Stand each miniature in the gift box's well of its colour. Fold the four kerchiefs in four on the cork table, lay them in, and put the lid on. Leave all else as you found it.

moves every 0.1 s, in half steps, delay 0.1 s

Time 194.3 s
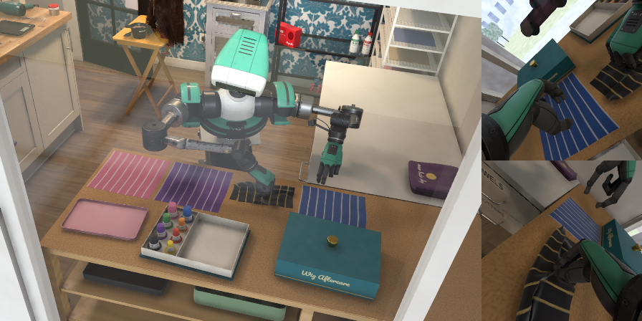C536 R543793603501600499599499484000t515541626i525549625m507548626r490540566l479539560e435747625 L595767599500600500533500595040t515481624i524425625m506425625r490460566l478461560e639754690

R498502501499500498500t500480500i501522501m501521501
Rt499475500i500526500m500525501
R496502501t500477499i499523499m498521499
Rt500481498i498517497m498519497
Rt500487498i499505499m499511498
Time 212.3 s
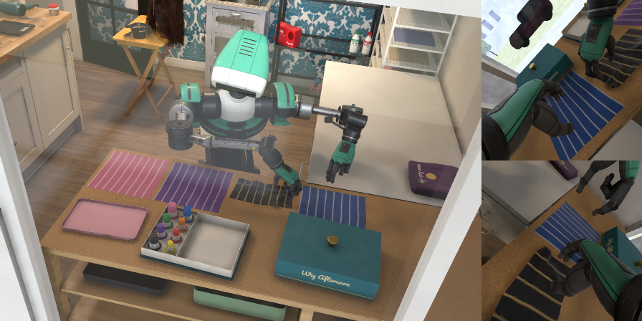C536 R564787599493600501599507484051t515514624i523580625m506581626r490540566l478539560e461743621 L606764600500600500549500587059t515490624i524416625m506416625r490460566l478461559e640754692

R508520500
hold
hold
hold
R500504500
R500508500
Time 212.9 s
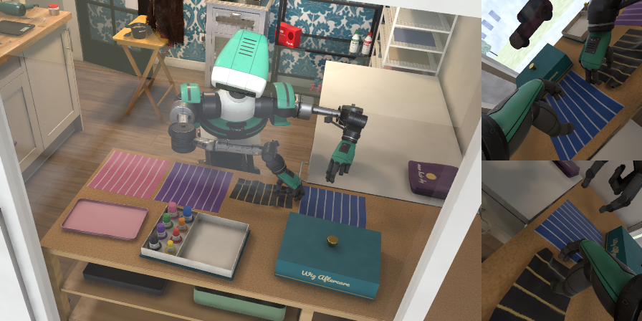C536 R566791599494600501599506484051t515514624i523580625m506581626r490540566l478539560e463745621 L606764600500600500549500587059t515490624i524416625m506416625r490460566l478461559e640754692

hold
hold
hold
R498500501t500506500i500495500m500494500
R496500501t500512500i500489500m500488500
R494500500t500512500i500488500m500488500e494494502
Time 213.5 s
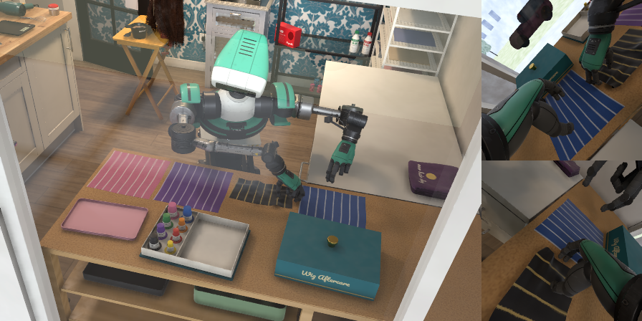C536 R566792599494600501599506484049t515515625i523579625m506580626r490540566l478539560e463746621 L606764600500600500549500587059t515490624i524416625m506416625r490460566l478461559e640754692

R494500502t500502499i500499500m500499499
R494500502t500507499i500498500m500497499r500500498l501500498
R494502502t501510498i500496499m500495498r500500497
R494500500r500500497l501500497
R494498502i500495499m500496499r500500497l501500497
